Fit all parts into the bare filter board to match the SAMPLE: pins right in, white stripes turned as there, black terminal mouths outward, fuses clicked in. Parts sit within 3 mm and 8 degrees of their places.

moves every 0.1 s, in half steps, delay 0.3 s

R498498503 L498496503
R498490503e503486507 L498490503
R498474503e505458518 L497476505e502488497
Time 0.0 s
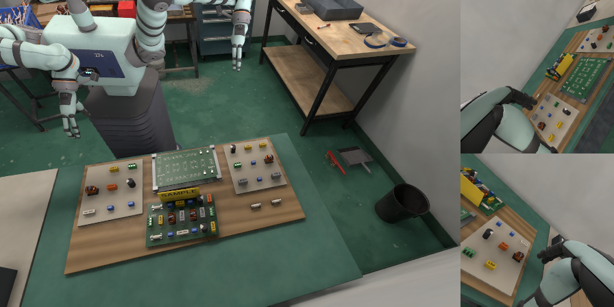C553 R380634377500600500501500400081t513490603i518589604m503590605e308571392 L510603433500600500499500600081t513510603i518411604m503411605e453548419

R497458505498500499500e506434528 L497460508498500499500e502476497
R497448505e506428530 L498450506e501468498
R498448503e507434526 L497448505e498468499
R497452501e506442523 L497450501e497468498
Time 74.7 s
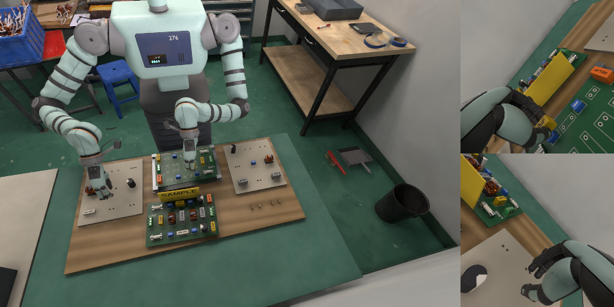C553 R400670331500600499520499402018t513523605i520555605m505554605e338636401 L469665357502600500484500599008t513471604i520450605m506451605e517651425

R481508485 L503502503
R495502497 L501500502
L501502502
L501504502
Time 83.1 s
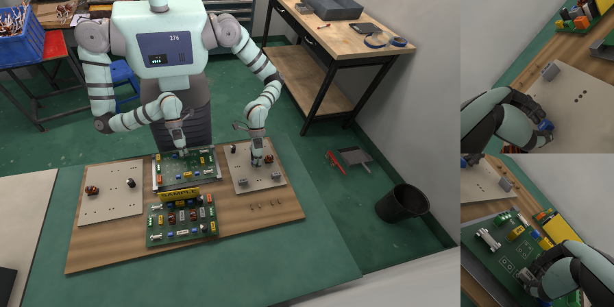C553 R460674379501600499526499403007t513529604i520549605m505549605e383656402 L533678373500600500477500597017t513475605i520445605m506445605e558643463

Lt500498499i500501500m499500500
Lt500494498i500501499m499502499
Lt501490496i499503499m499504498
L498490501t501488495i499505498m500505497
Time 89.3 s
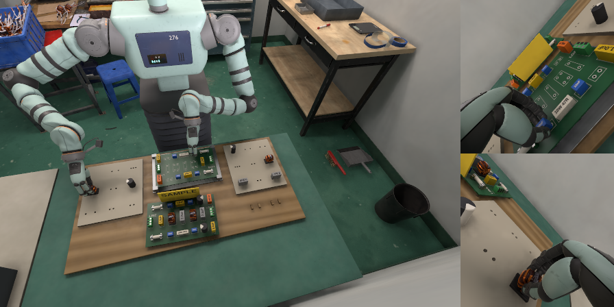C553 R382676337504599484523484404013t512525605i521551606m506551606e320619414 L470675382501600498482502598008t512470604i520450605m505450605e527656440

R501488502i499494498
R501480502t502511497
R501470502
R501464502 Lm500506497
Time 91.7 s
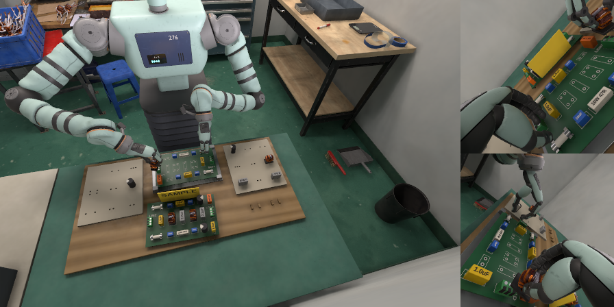C553 R441664360515599500599485493012t512526604i520551605m506551605e343618384 L485668381501600495480505598018t512476605i520446605m506445605e539652444

R509502506 L614498496494498499500
L614496494494498499500
L614496494494498499500
R498496501 L612498495494498499500
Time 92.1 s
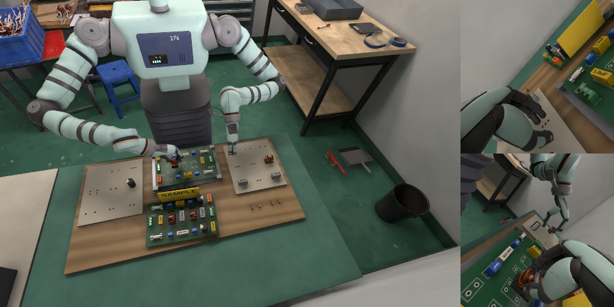C553 R454667365514599505597485521012t512526604i520551605m506551605e357622379 L511668380502600491479509597019t513476605i520445605m506445605e560638457

L599496496494498499500
Rt503511497 L581496498494498499500t500503500i500497500m499497500
L549496499t500505500i500496500m499495500
L523496499499498498500
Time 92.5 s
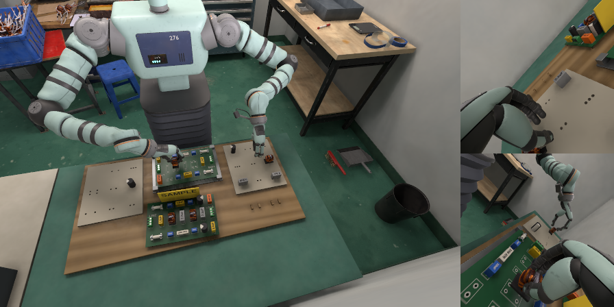C553 R455668365514599505597485521012t512526604i520551605m506551605e357622378 L537668378503599487478513597019t513476605i520445605m506445605e570623470

R498500501 L508498500m500497500
R498502501 Lt500501500
R498504501
hold
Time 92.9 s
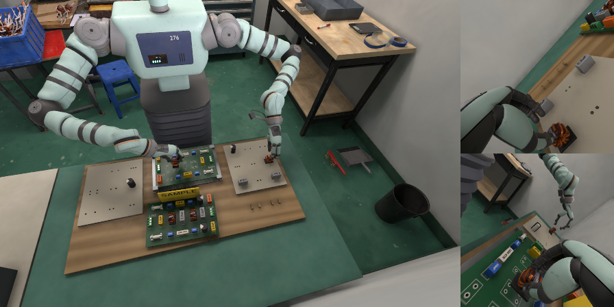C553 R455668365514599505597485521012t513526604i520551605m506551605e357622378 L550667377504599485477516596026t513480605i520442605m505441605e573617474

hold
R500498502 L498496501
hold
hold
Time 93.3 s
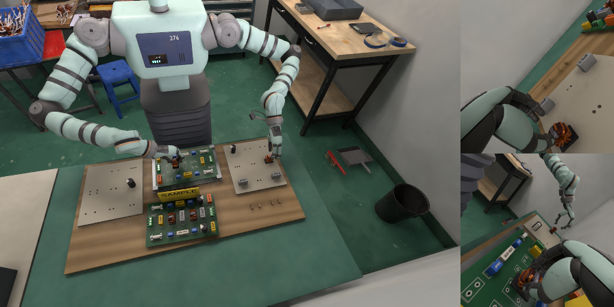C553 R455669365514599505597485521012t513526604i520551605m506551605e357623379 L550668377504599485477516596028t513481605i520441605m505440605e573617474

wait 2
R496496501 L496496501
R494496501
L496496501
R498498501
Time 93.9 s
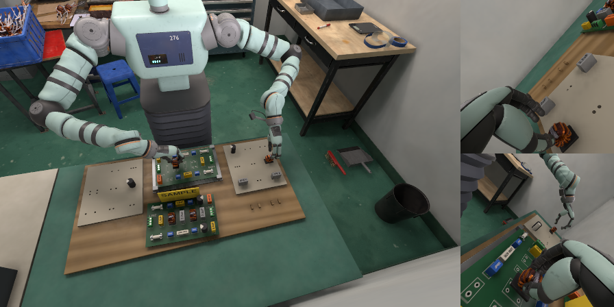C553 R455669365514599505597485521012t513526604i520551605m506551605e358623379 L550668377504599485477516596028t513481605i520441605m505440605e573617474

hold
hold
R498500501498494500500 L497510503
R500504502496490499500 L497524503
R500506502 L497530503500502502500
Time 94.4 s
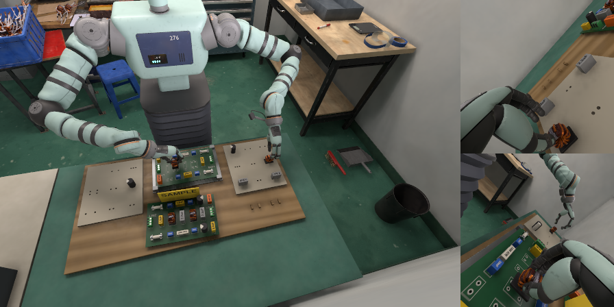C553 R454669365514599505597485521012t513526604i520551605m506551605e357623379 L550667377504599485477516596028t513481605i520441605m505440605e572618474

R498506501 L498528501t500496500i500501500m500502500
R498504501 L498520501t500494500i500504500m500505500
R498504501 L500510502t500494500
R500504502 L498502501t500495500m500505500
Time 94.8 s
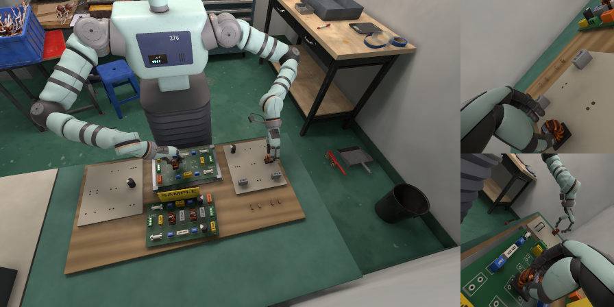C553 R454670365514599504596485525012t513526604i520551605m506551605e358624379 L550672377503599485478516596028t513481605i520441605m505440605e571621474

R500502502 Lt500495500i500504500m500505500
R498500501 Lt500495500m500505500
Lt500495500i500504501m500501500
Lt500497499i500499500m500501499
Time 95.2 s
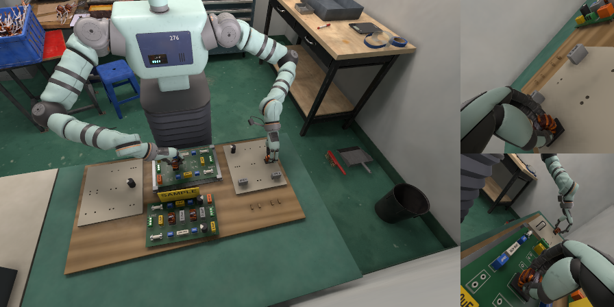C553 R454672365514599504596485525012t513526604i520551605m506551605e358625379 L549676377503599485478516596018t513475605i520445605m505445605e570623474

Lt501493497i499501499m500503498
Lt501490496i499504498m500506498
Lt501490497m500506498
L498488501
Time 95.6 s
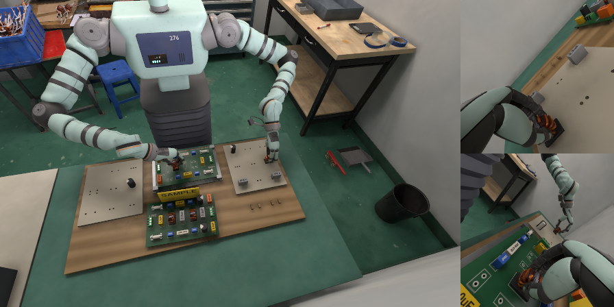C553 R454672365514599504596485525012t513526604i520551605m506551605e358625380 L549676377503599485478516596014t513473605i520446606m505447606e570623474

L498480501
L500470502t500493498i500503499m499503499e509478496
L500464502e510474494
L498474501m500504498e505484495
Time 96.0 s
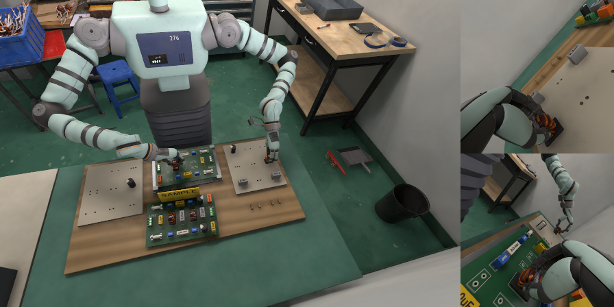C553 R454672365514599504596485525012t513526604i520551605m506551605e358625380 L549675377503599485478516596013t513472604i520446605m506448605e571623474

Lt501491497i499504499m500505498
Lt501490497
hold
Li500505499
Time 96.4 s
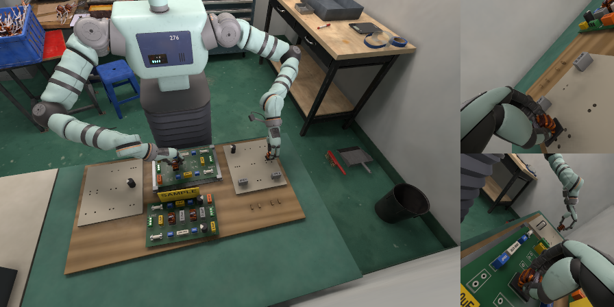C553 R454672365514599504596485525012t513526604i520551605m506551605e358625380 L549670377503599485478516596013t513472604i520446605m505447605e572618474

R500500502
R498502501t501508498i499495499m500497499 L497494503
R498502501t500503500i500498500m500499500 L491484502500504500500
Rt500499500i500501500m500501500 L482474500500510500500
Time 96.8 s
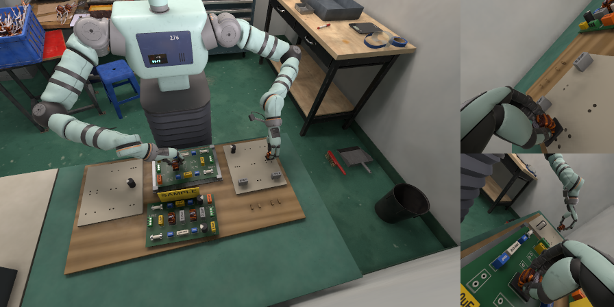C553 R454672365514599504596485525012t513526604i520551605m506551605e358625380 L549670377503599485478516596012t513472604i520446605m506447605e572618474

Rt500498500m500501500 L456470496500524500500
Rt500497500i500502500m500502500 L430470494500540500500
R498498501t500497500i500503500m500503500 L406480490500554500500
R498494501t500494500i500506500m500507500 L392490489500564500500
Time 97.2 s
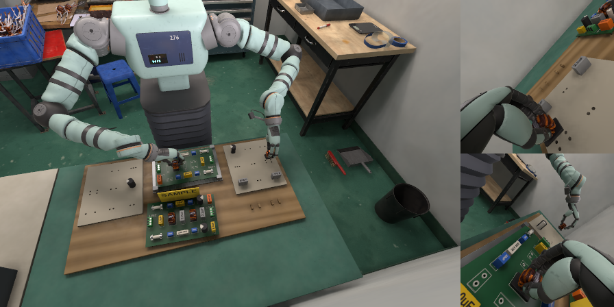C553 R454673365514599504596485525013t513526605i521552606m506551606e358625380 L548667377502599485481516597012t512472604i520447605m506447605e573616474

R498482501t500493500 L385494490500568500500
R496470501500502500500t500496500 L383496491502570500500
R486458497500512502500t500499500 L381496491501570502500
R473452492500524502500t500499500i500502500m499502500 L381494489500568502500
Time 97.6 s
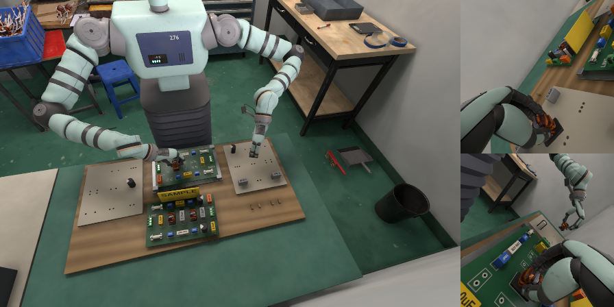C553 R454673365514599504596485525020t512522604i521555606m506555606e358625380 L528663375497599485519515597012t512472604i520447605m506447605e573614466

R454462485500540502500t500498500i500503500m499503500 L381494489500568500500
R439476478499554504500 L381496489502570500500
R432488476501562504500 L385496490502566500500e442524404
R428494473501566504500e444492536 L396496490500560500500
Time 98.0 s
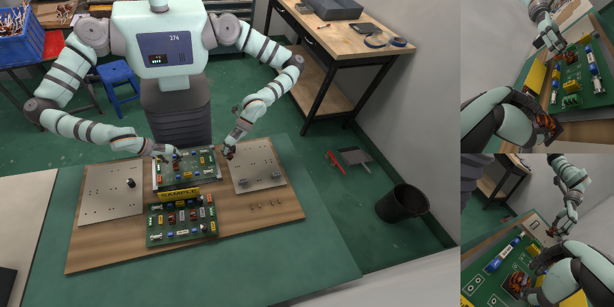C553 R451665364513599502598486516028t512519604i521559606m506560606e354620379 L503664372490599489565515574012t512472604i520447605m506447605e570616449

R428498473503566507500 L421504494500546502500
R428498473503568505500 L449512498500530502500
R430496474501568504500 L475516500500516500500
R430498474503568505500 L493514503t503490497
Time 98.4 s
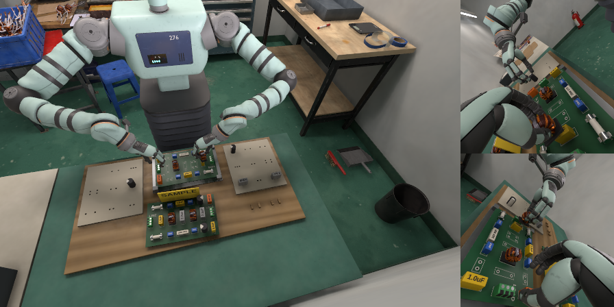C553 R437662358510599497595490471032t512517604i521562606m505562606e340615386 L478664370487599496593514534012t512472604i520447605m506447605e558621428

R429498471505568505500 L500508502
R429498471505568505500
R429498471503568505500
R431500472503566505500
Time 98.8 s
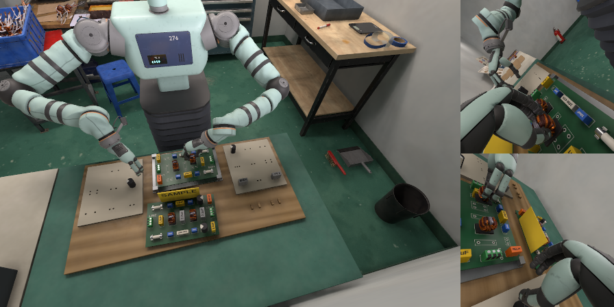C553 R420662351505600496568494427032t512517604i521562606m505562606e332614393 L471667369486599498597514520012t513472604i520447605m506447605e552624423

R438502475505558503500
R451504482503548503500
R470504489501532502500
R485504494502516500500
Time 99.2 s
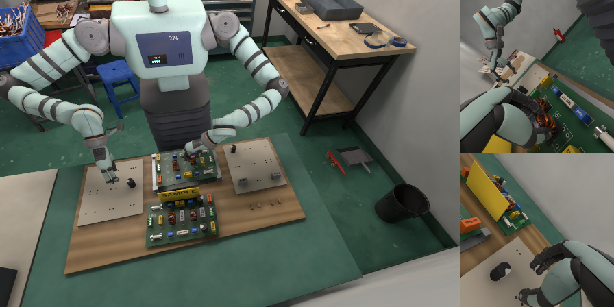C553 R404662344501600498523498403032t512517604i521562606m505562606e329613396 L471668369486599498597514520012t514472604i520447605m506447605e552624423

R494502501 L501498502
L501502502
R501498502500500502500 L501502502
L500502502
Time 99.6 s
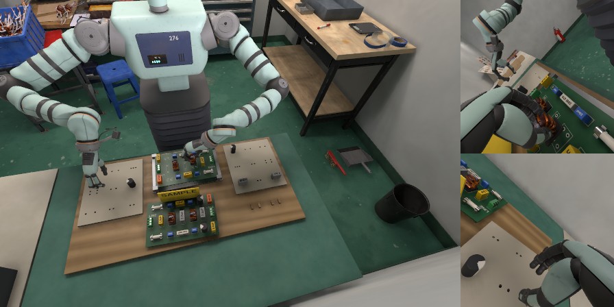C553 R397663341501600500498500400032t512517604i521562606m505562606e329613396 L471668369486599498597514520012t514472604i520447605m506447605e552624423

hold
Lt501490497
hold
hold
